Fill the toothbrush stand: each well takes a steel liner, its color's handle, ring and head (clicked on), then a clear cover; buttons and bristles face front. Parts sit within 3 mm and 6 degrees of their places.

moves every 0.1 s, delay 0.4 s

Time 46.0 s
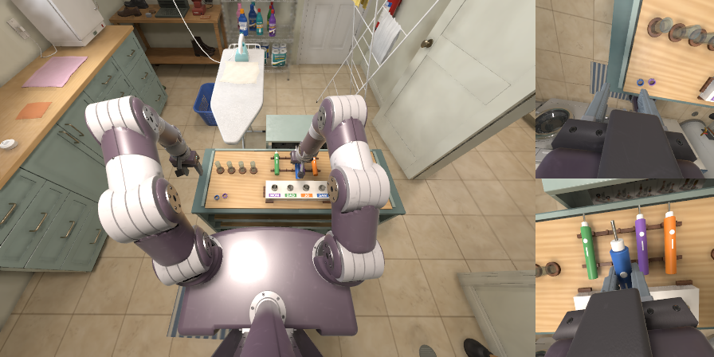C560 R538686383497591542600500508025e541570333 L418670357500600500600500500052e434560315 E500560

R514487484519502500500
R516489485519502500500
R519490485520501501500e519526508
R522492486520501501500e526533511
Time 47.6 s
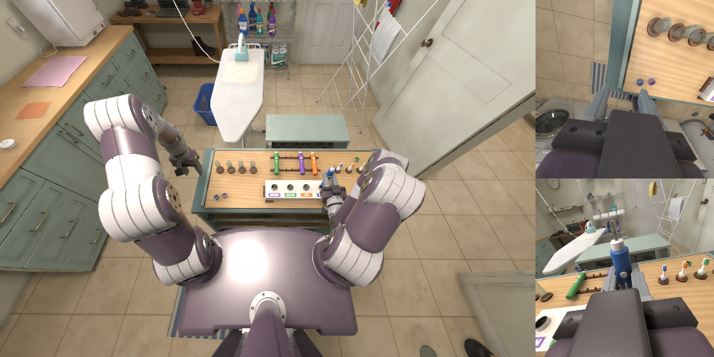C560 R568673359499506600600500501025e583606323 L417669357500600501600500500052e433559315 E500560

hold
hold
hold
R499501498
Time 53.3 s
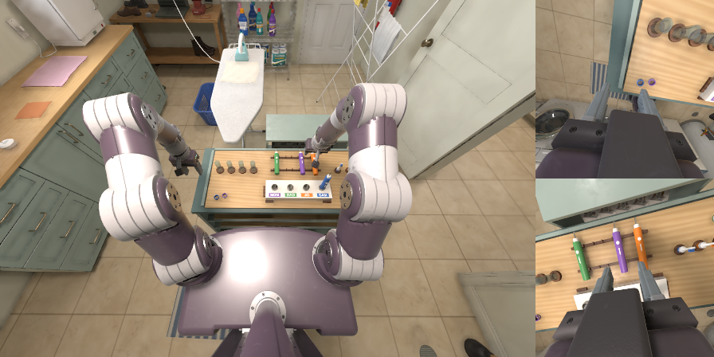C560 R552669384502592539600500497046e549558323 L418669357500600501600500500052e434559315 E500560

R496536518485499500500
R498529511491499500500
R499520504497499500500
R500509500
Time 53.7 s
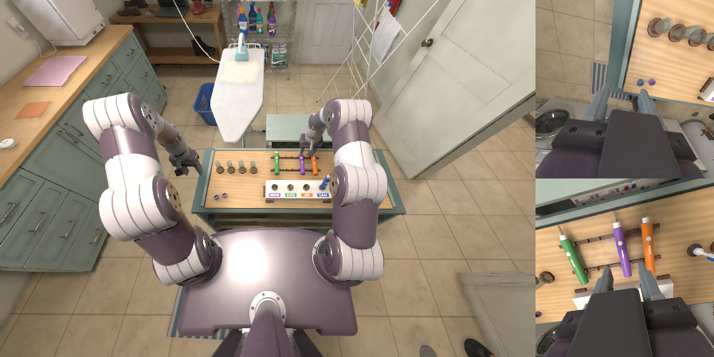C560 R550682393500599511600500499046e548576337 L418669357500600501600500500052e434559315 E500560

R500502499
hold
hold
hold
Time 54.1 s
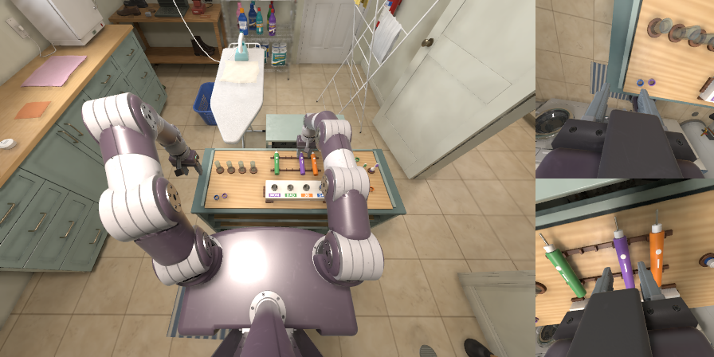C560 R548695399500600494600500500046e547598344 L418669357500600500600500500052e434559314 E500560

hold
R501504498
R501512498
R501522499
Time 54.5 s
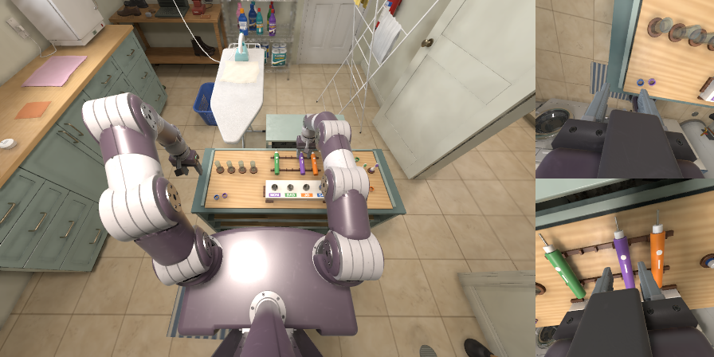C560 R548696399500600495600500500046e547599345 L418669357500600500600500500052e434559315 E500560

R501527500500500501500
R501524499
R501516499
R500507499
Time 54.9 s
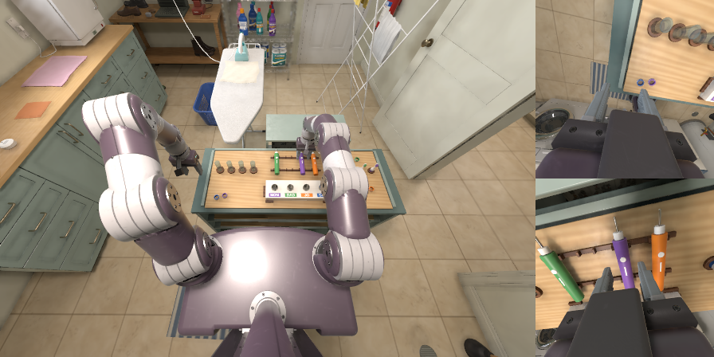C560 R549699399500600495600500500046e548601345 L418669357500600501600500500052e434559315 E500560

R500502498
hold
hold
R500499499500500500474
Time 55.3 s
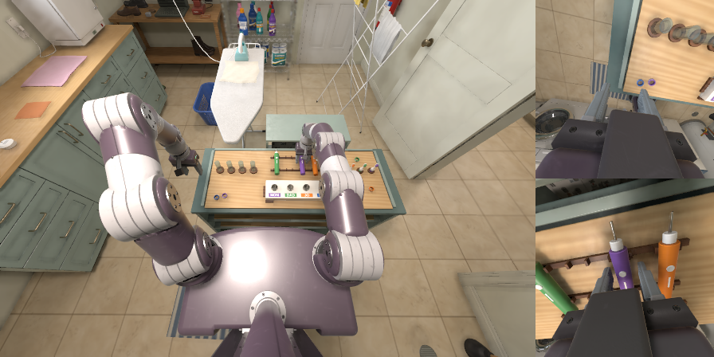C560 R549709399500600494600501500046e548611345 L418669357500600500600500500052e434559315 E500560

hold
hold
hold
hold
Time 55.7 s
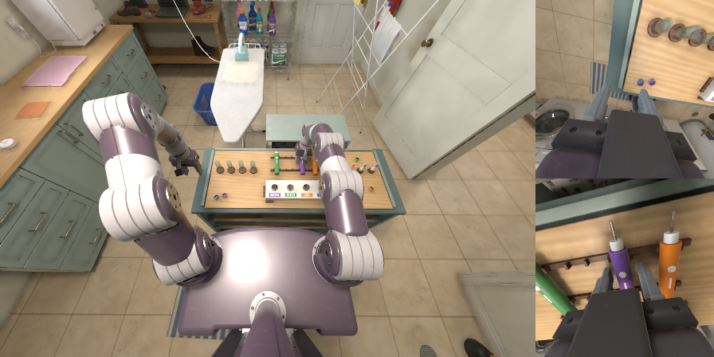C560 R549709399500600495600500500046e548612345 L418669357500600500600500500052e434559315 E500560

hold
R501490499
R500480498501500500500
R497472491506500500500
R494467483512499500500
R492466477516498500500
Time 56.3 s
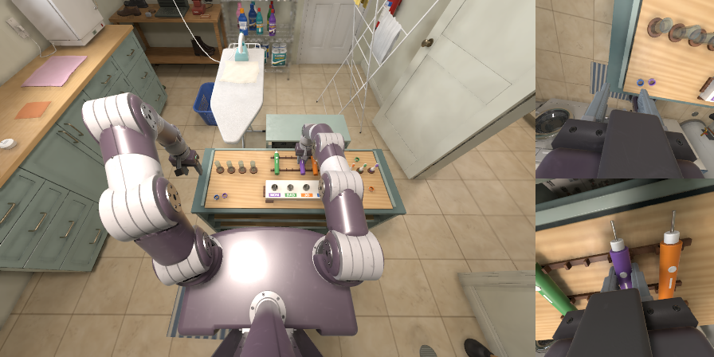C560 R548709399500600495600500500025e548612345 L418669357500600500600500500052e434559315 E500560

R491469475517498500500
R491474476517498500500
R491478479517498501500e495471475 Le500501502
R493484485514499501500
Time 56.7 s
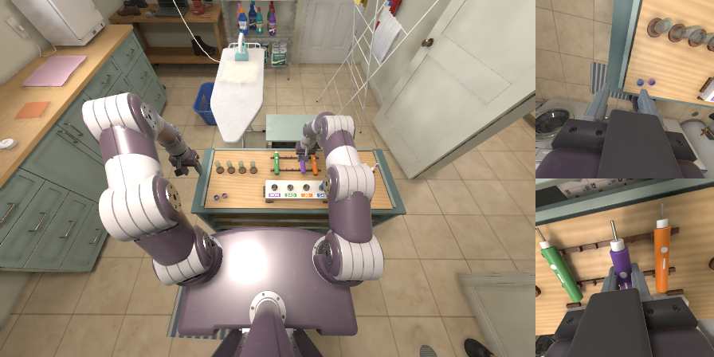C560 R547697394499600509600500501025e547593342 L418669357500600500600500500052e434559315 E500560

R496490489510499501500
R496493491508498501500
R495493491508498501500
R496493491507499501500
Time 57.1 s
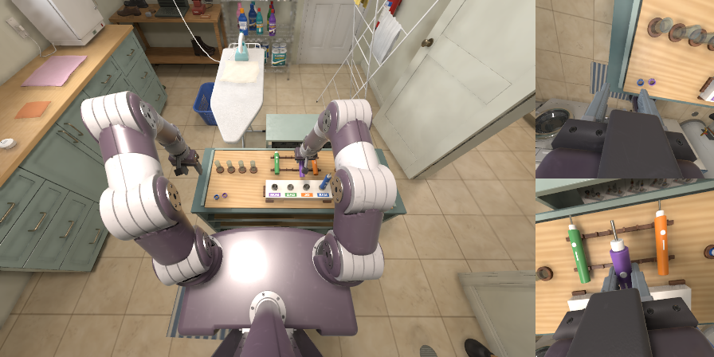C560 R542685385498594535600500504025e545572332 L418668357500600500600500500052e434558315 E500560

R497494492506499501500
R500495493506500499500
R499494494507500500500
R495494493506498502500
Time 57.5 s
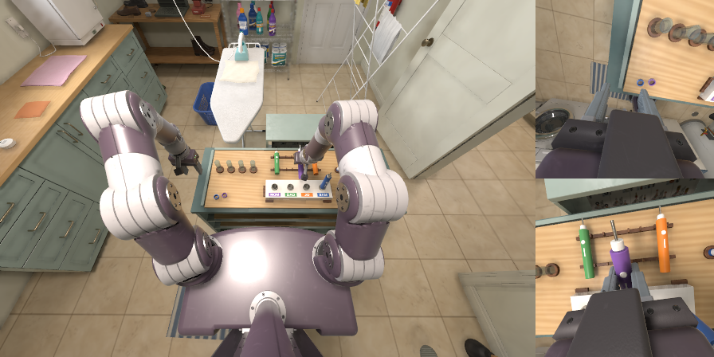C560 R540682381496588547600501507025e544568326 L418668357500600500600500500052e434558315 E500560

R494494493506498502500
R493492490510498501500
R491488486516498501500
R488487483519498501500
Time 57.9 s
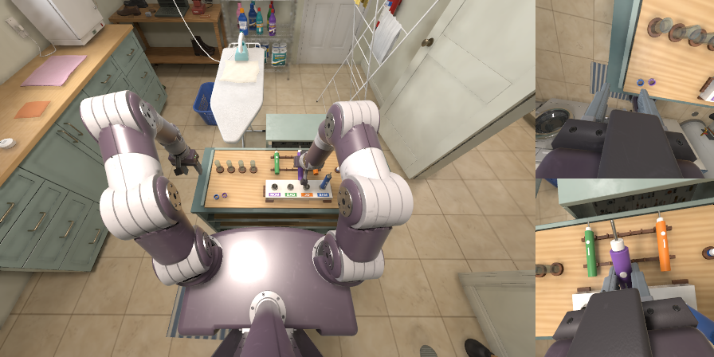C560 R539680379495583556600501508025e543567324 L418668357500600500600500500052e434558315 E500560

R485488482519499501500
R482490484519500501500
R479492486519502501500
R477493486519503501500
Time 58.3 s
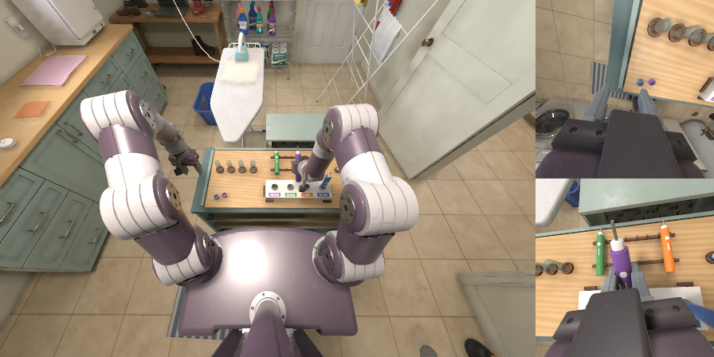C560 R536677375492574567599501511025e542567321 L418668357500600500600500500052e434558315 E500560

R475494486519503501500
R474495486519503501500
R474496485519504501500
R475497485519504502500
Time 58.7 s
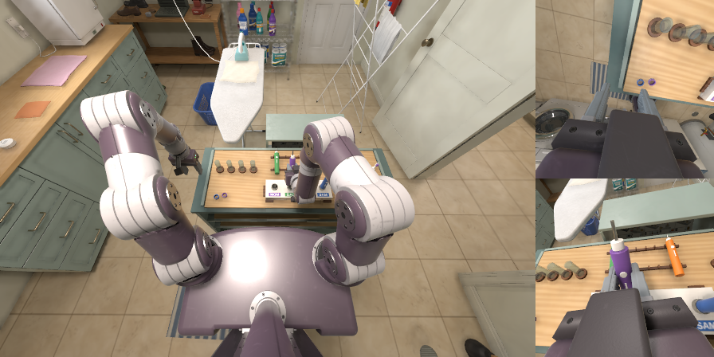C560 R527672368492549587600499509025e532574319 L418668357500600500600500500052e434558316 E500560

R475499485518503502500
R483506488513502501500
R492513493507501500500
R498512497
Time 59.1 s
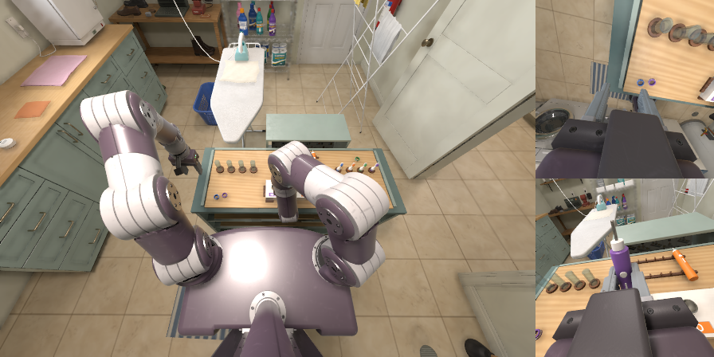C560 R517670363496526597600499504025e514588312 L418668357500600500600500500052e434558316 E500560

R501505499
hold
hold
hold
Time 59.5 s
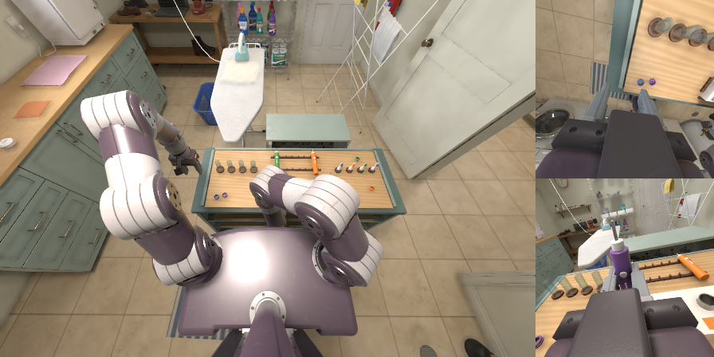C560 R509673358500506600600500500025e503602305 L418668357500600501600500500052e434558316 E500560

hold
hold
hold
hold
hold
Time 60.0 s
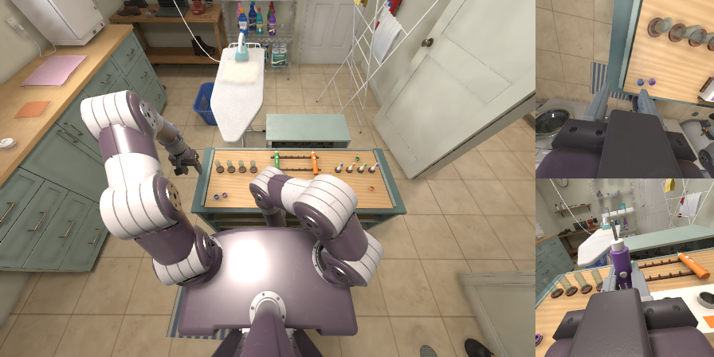C560 R509674358499506600600500501025e502603305 L418668357500600501600500500052e434558316 E500560

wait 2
R501499500
R502501500
R502503500
R502504500
R501504499
R501504499
R501504499
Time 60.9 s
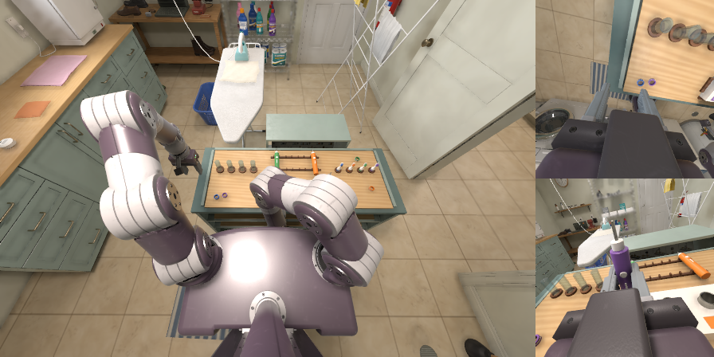C560 R509675359499506600600500501025e502604306 L418668357500600500600500500052e434558316 E500560

R501504499
R501504499
R501504499
R501504499
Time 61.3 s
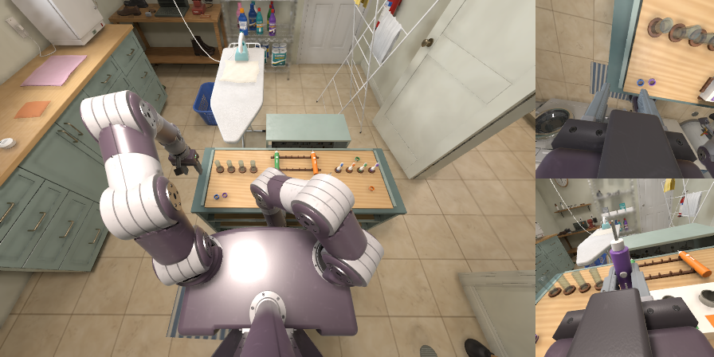C560 R509677359499506600600500501025e503606306 L418668357500600500600500500052e434558316 E500560

R501504498
R501504499
R501504499
R501505499
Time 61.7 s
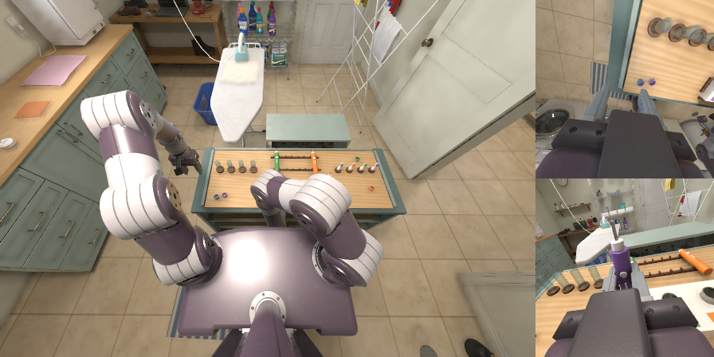C560 R509679359499506600600500501025e502608306 L418668357500600500600500500052e434558316 E500560

R501505499
R501504499
R501504499
R501504499
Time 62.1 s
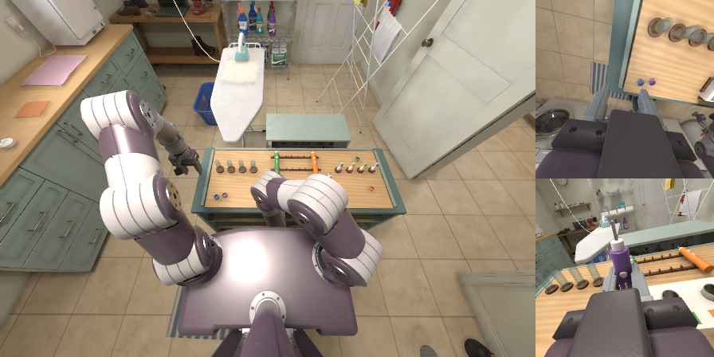C560 R509682359499506600600500501025e502611306 L418668357500600500600500500052e434558316 E500560

R501504499
R501503498
hold
hold
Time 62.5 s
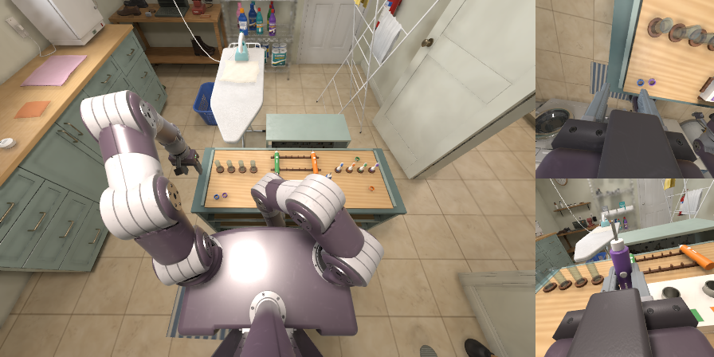C560 R509684359499506600600500501025e502613306 L418668357500600500600500500052e434558316 E500560

R501500499500500500521
hold
hold
hold
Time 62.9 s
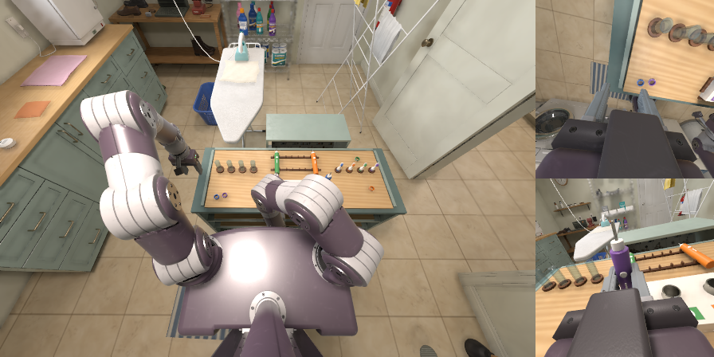C560 R509685359499506600600500501025e502615306 L418668357500600500600500500052e434558316 E500560

hold
R501493499
R501485499
R501472501499500500500
R500458505498499500500
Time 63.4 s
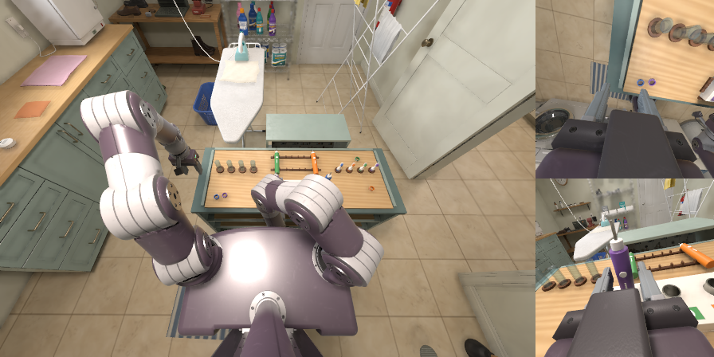C560 R509685359499506600600500501046e502615306 L418668357500600500600500500052e434558316 E500560

R500451510495497499500
R500451514492496499500
R501464515489494498500
R502481513487492497500
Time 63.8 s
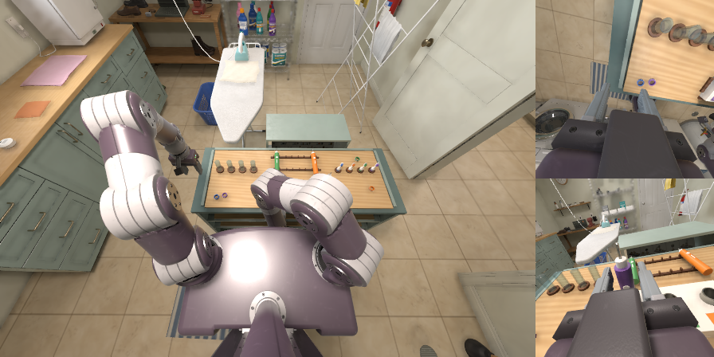C560 R509676359499508600600500501046e503607306 L418668357500600500600500500052e434558316 E500560

R502493509485491498500
R502499507484491498500
R502502506484492497500
R502503506484492497500
